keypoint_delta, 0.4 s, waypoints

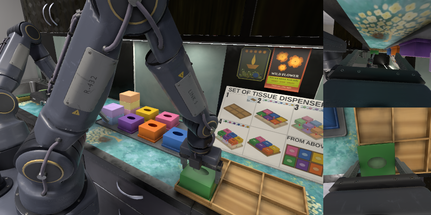R 140 398 458, 17 95 26, 84 0 -54, 100. L -298 392 758, 74 47 -48, 54 0 84, 110. Base. Camera 462, 1 36 93, 100 -3 0

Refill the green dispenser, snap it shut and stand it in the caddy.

R501500499492499507509499496 B500500500
